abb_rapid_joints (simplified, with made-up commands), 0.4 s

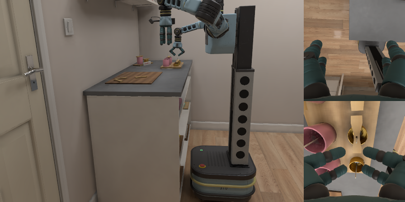R joints 40 103 -57 84 -77 71 -16, 350 -627 913, 9 -1 -100, -100 4 -9, 25, tips 19 -21 108, 19 21 109, -19 20 109, -19 -21 109. L joints 144 75 -117 124 -64 104 -41, 349 289 1095, 0 0 -100, 0 -100 0, 112, tips 19 66 131, 19 -66 131, -19 -66 131, -19 66 131. Torso joints 672. Base. Camera 204 1736 1171, 16 -95 -27, -99 -15 -4
T_ROB_R: MoveAbsJ [40.4,103.5,-56.6,84.0,-76.8,71.1,-15.8], v10, fine, tool0;
T_ROB_R: g_MoveTo 25.2;
T_ROB_R: Set_thumb [18.6,-20.7,108.4];
T_ROB_R: Set_index [18.6,20.7,108.6];
T_ROB_R: Set_middle [-18.6,20.4,108.8];
T_ROB_R: Set_ring [-18.6,-20.7,108.9];
T_ROB_L: MoveAbsJ [144.3,74.8,-117.1,123.9,-64.5,103.9,-41.0], v10, fine, tool0;
T_ROB_L: g_MoveTo 111.7;
T_ROB_L: Set_thumb [18.6,66.1,131.0];
T_ROB_L: Set_index [18.6,-66.1,131.0];
T_ROB_L: Set_middle [-18.6,-66.1,131.0];
T_ROB_L: Set_ring [-18.6,66.1,131.0];
Set_torso [672.1];
Set_base [0.0,0.0,0.0];

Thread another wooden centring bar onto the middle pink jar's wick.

T_ROB_R: MoveAbsJ [40.7,100.1,-45.0,91.9,-82.9,82.2,3.3], v200, fine, tool0;
T_ROB_R: g_MoveTo 25.4;
T_ROB_R: Set_thumb [18.6,-21.0,108.4];
T_ROB_R: Set_index [18.6,20.7,108.5];
T_ROB_R: Set_middle [-18.6,20.3,108.9];
T_ROB_R: Set_ring [-18.6,-20.8,108.9];
T_ROB_L: MoveAbsJ [144.2,74.7,-117.1,123.8,-64.5,103.8,-41.0], v10, fine, tool0;
Set_base [0.0,0.1,0.0];
